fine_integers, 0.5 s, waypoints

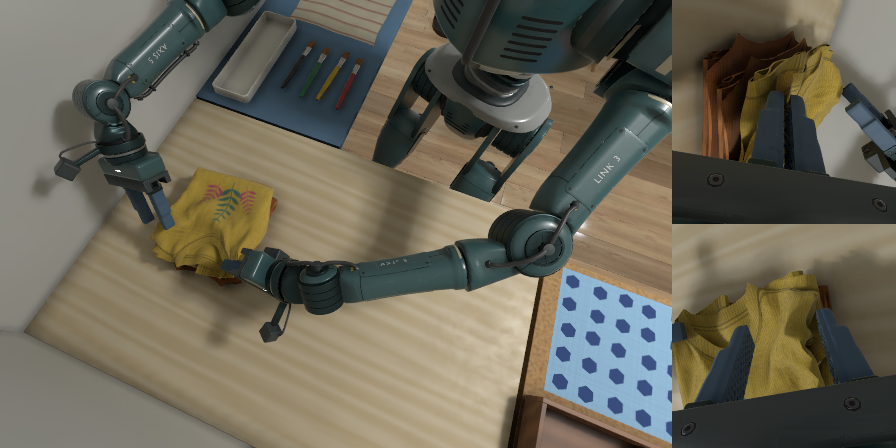R 669 -255 109, 34 47 -81, 34 -87 -36, 50. L 637 -98 79, 34 -79 -51, 20 -46 86, 3. Base. Camera 631 146 684, -29 -25 -93, -68 74 1
66942,-25502,10872,-26063,-3599,-5791,4987,63726,-9845,7911,20671,4248,2433,349,0,0,0

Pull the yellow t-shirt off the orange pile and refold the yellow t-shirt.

68151,-24952,10729,-26475,-3556,-5671,5287,63723,-9849,7929,20654,4243,2434,0,21,0,-5
